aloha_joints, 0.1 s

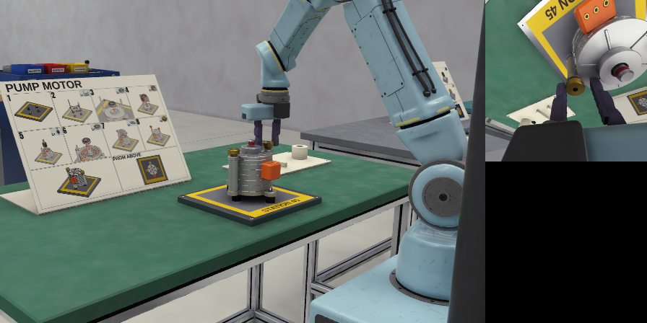R joints -15 24 -33 107 -1 63 156, 516 -81 137, 0 0 -100, 31 95 0, 33. Torso joints 482. Camera -304 899 382, 66 -71 -23, -73 -69 2
[-0.265, 0.422, -0.579, 1.860, -0.018, 1.097, 2.721, 0.46, 0.482]

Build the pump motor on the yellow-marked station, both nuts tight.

[-0.254, 0.423, -0.565, 1.855, -0.024, 1.097, 2.680, 0.55, 0.482]
